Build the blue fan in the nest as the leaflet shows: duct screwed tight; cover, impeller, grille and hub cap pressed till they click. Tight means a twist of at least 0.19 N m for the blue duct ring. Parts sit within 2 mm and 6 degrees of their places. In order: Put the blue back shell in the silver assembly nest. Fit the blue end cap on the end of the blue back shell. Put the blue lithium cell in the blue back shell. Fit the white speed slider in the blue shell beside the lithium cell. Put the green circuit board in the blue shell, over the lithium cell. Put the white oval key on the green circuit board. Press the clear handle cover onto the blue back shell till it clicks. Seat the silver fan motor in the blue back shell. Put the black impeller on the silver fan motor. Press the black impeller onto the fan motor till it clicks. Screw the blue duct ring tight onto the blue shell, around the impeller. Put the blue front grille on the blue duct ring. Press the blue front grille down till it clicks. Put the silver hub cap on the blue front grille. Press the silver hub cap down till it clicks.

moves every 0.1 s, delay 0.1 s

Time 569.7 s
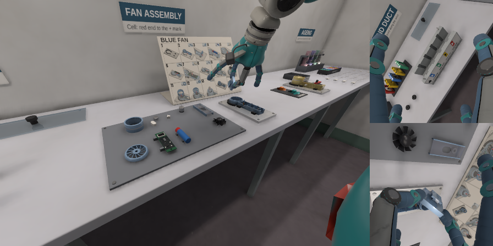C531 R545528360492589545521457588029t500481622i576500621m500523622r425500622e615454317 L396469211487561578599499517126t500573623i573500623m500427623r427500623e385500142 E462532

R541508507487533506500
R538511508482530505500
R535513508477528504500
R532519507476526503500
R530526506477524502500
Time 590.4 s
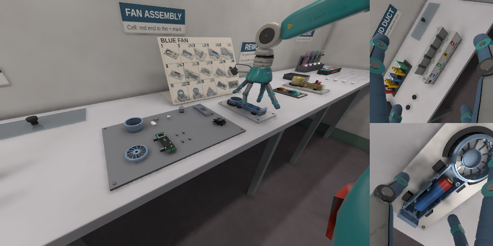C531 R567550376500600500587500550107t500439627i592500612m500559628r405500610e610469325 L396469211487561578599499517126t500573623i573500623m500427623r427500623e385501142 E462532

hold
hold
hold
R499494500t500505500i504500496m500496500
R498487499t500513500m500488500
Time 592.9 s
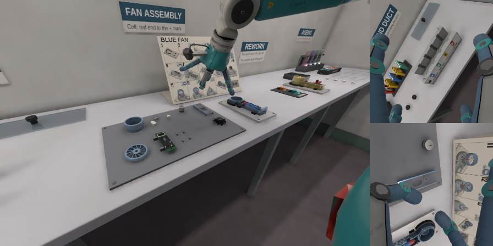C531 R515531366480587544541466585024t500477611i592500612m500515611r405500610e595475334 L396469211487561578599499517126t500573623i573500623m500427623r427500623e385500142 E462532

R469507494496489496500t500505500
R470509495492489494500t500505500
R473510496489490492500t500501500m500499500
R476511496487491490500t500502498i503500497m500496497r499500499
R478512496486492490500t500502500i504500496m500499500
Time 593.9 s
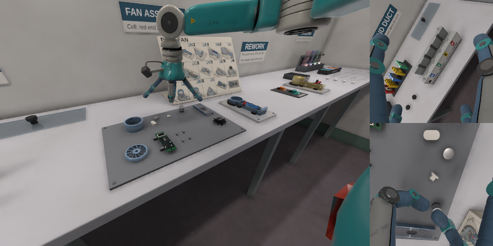C531 R489546361498600502504498600009t500488610i594500611m500510609r406500610e559487342 L396469211487561578598499517126t500573623i573500623m500427623r427500623e385500142 E462532

R495521498t500499501r497500497
R498514499
R500506500501500500500i501500499
R500501500
hold
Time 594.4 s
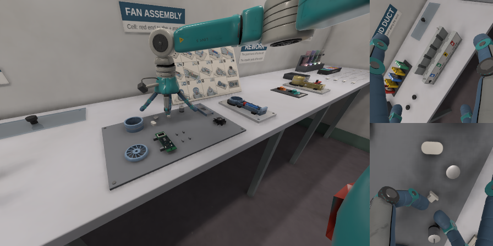C531 R487555361500600500501500600014t500486611i595500610m500514611r406500610e556490341 L396469211487562578599499517126t500573623i573500623m500427623r427500623e385500142 E462532

hold
R500505500500499500500
R500510500
R500511499500499500500
R500507499
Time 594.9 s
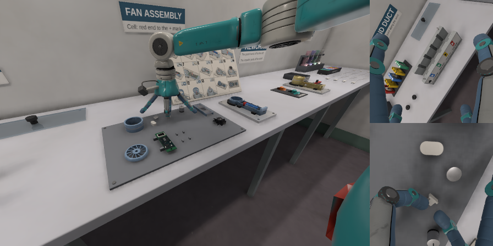C531 R486558361500600500500500600014t500486611i595500610m500514611r406500610e555492340 L396469211487562578599499517126t500573623i573500623m500427623r427500623e385500142 E462532

hold
hold
hold
Rt500505500m500495500r498500498
hold
Rt500505500m500495500
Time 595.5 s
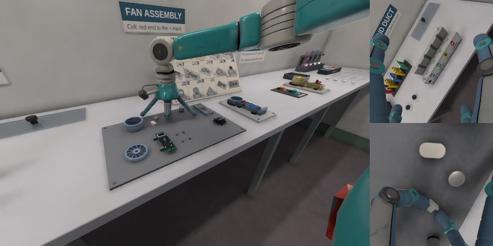C531 R486560361500600500500500600009t500489611i595500610m500511612r406500611e555492340 L396469211487561578599499517126t500573623i573500623m500427623r427500623e385500142 E462532

Rt500501499m500498499
Rt500503498i499500500m500495497r499500499
Rt500503497i497500503m500494496r502500502
R501493500i495500504r504500503
R502483500500502500500t500503498i496500503r504500503
R508471501503508502500i496500503r504500503
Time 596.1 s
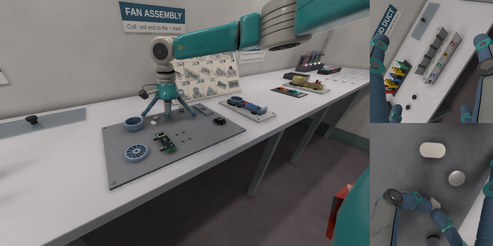C531 R486558361500600500500500600004t500491610i591500613m500508611r409500613e555491340 L396469211487562578599499517126t500573623i573500623m500427623r427500623e385500142 E462532

R517461503508517507500i496500503r505500503
R526460505513524512500i495500503r505500503
R530468505516527517500
R531476504517529519500i498500501r505500503
R532481505515531519500i497500502r505500503
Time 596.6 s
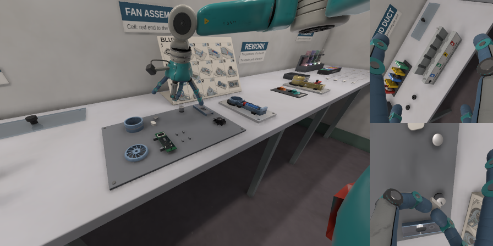C531 R498540364485596524539484591004t500491610i584500617m500508611r416500617e580482340 L396469211487561578599499517126t500573623i573500623m500427623r427500623e385500142 E462532

R534484506509533518500i496500502
R537487507502535516500
R539489509497536514500
R539492509495537513500i498500501r501500500
R539495509495537513500
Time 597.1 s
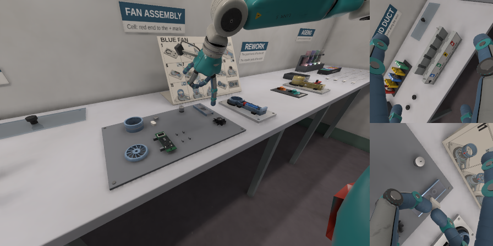C531 R517533368481587545588495547004t500491610i580500620m500508611r420500620e599476332 L396469211487561578599498517126t500573623i573500623m500427623r427500623e385500142 E462532

R540497509495537514500
R540500510495537514500
R540502510495537513500
R538505509493536512500
R536508509487535510500
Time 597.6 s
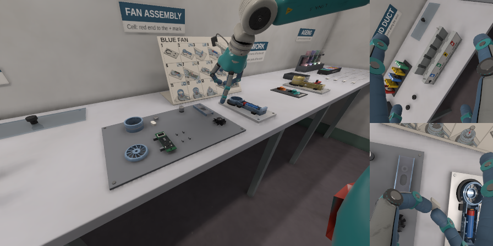C531 R538534373491588546596520480004t500491610i579500620m500508611r421500620e611469324 L396469211487561578599499517126t500573623i573500623m500427623r427500623e385500142 E462532

R534510510481534507500
R532513510477531505500
R529518509475529503500
R527525508476528502500
R521529506482522501500
